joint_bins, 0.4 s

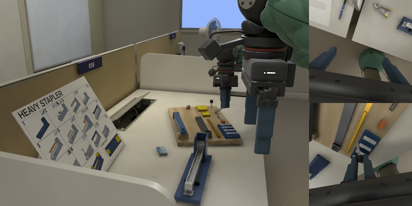R joints 105 74 -97 126 -73 84 -91, 584 -335 131, -2 23 -97, -61 -78 -17, 14. L joints 110 69 -82 120 -70 109 -125, 589 371 310, 0 0 -100, 0 -100 0, 110. Torso joints 461. Camera 678 847 500, 16 -94 -30, -99 -16 0

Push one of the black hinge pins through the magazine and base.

132 107 124 152 84 121 147 0 128 128 128 128 128 128 128 255 129
